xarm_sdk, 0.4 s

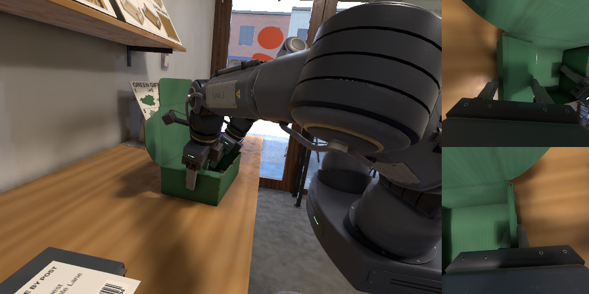R 490 -116 842, 45 -5 -89, -11 -99 0, 9. L 494 91 883, 16 -36 -92, -18 -93 33, 70. Base. Camera 355 634 1125, 15 -95 -28, -98 -18 9
right.set_servo_cartesian([490.0, -116.0, 841.7, -179.8, -26.7, -6.6])
right.set_gripper_position(70)
left.set_servo_cartesian([493.8, 90.8, 882.7, 160.2, -12.2, -6.4])
left.set_gripper_position(543)
base.move(0.0, 0.0, 0.0)

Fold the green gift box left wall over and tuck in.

right.set_servo_cartesian([491.2, -117.3, 833.0, -179.9, -28.1, -6.6])
right.set_gripper_position(0)
left.set_servo_cartesian([504.3, 101.6, 867.8, 168.9, -16.2, -6.8])
left.set_gripper_position(280)
base.move(0.0, 0.1, 0.0)
